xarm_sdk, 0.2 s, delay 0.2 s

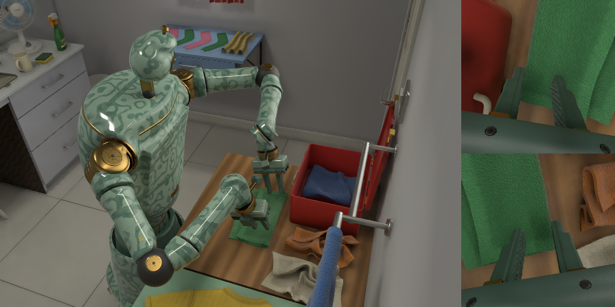R 509 -104 63, 27 30 -91, 96 -2 28, 31. L 512 63 63, 26 -21 -94, -96 2 -27, 31. Base. Camera 752 -948 1026, -29 74 -61, 94 34 -4
right.set_servo_cartesian([508.7, -104.0, 62.8, 162.9, -17.1, 94.3])
right.set_gripper_position(238)
left.set_servo_cartesian([511.8, 63.1, 62.7, -163.7, -11.6, -94.5])
left.set_gripper_position(238)
base.move(0.0, 0.0, 0.0)

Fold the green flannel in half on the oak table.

right.set_servo_cartesian([472.5, -111.4, 66.2, 168.5, -15.2, 91.1])
left.set_servo_cartesian([476.2, 76.6, 67.2, -168.7, -10.8, -92.8])
base.move(0.1, 0.0, 0.0)
